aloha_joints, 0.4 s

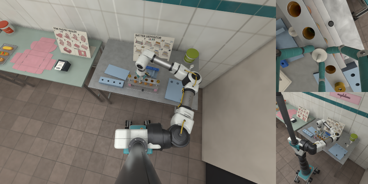R joints 83 29 -82 94 -101 92 134, 531 -31 177, 10 1 -99, -32 95 -3, 34, tips 0 -27 199, 15 8 197, -23 13 199. Torso joints 446. Base. Head 0 69. Camera 37 -6 1095, 36 0 -93, 0 -100 0
[1.452, 0.510, -1.429, 1.634, -1.767, 1.609, 2.347, 0.19, 0.000, -0.027, 0.199, 0.015, 0.008, 0.197, -0.023, 0.013, 0.199, 0.446, 0.000, 0.000, 0.000, 0.000, 1.198]

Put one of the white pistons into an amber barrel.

[1.452, 0.510, -1.430, 1.634, -1.767, 1.609, 2.348, 0.29, 0.000, -0.031, 0.199, 0.030, 0.017, 0.199, -0.026, 0.015, 0.199, 0.446, 0.000, 0.000, 0.000, 0.000, 1.197]
